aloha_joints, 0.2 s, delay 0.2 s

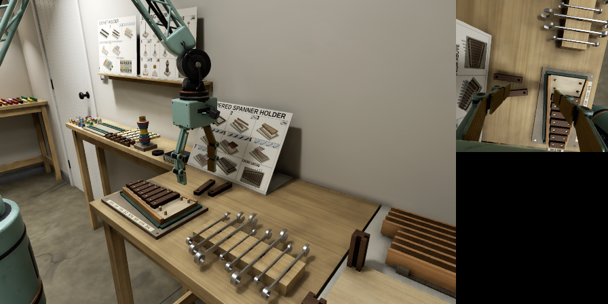R joints 28 26 120 -1 34 -117, 581 -291 101, -1 0 -100, -100 0 1, 120. Torso joints 86. Base. Camera 12 -930 481, 70 62 -34, 66 -75 -1
[0.481, 0.461, 2.095, -0.014, 0.596, -2.045, 0.68, 0.086, 0.000, 0.000, 0.000]

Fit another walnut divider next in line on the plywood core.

[0.449, 0.574, 1.936, 0.001, 0.630, -2.025, 0.68, 0.086, 0.000, 0.000, 0.000]
